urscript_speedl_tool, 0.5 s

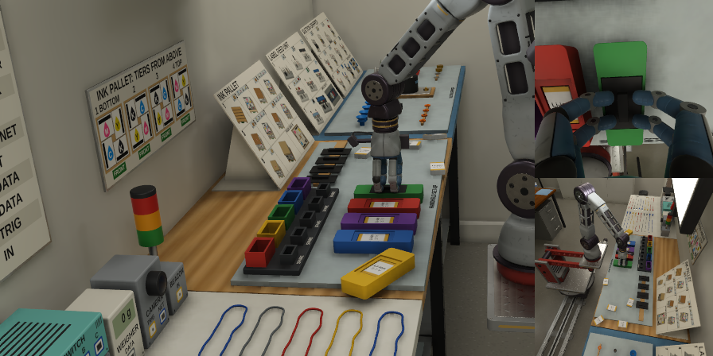R 220 668 1735, 0 100 0, 27 0 96, 22, tips 18 -19 130, 18 19 130, -18 19 131, -18 -19 130. Base. Camera 1506, -4 33 94, 99 11 0

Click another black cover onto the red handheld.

speedl(in_tool([0.031, 0.052, -0.077, 0.00, 0.00, 0.00]), a=5)
rq_move(207)
set_thumb([0.000, -0.002, 0.002])
set_index([0.000, 0.002, 0.000])
set_middle([0.000, 0.000, 0.000])
set_ring([0.000, -0.002, 0.000])
set_base([0.000, 0.000, 0.000])
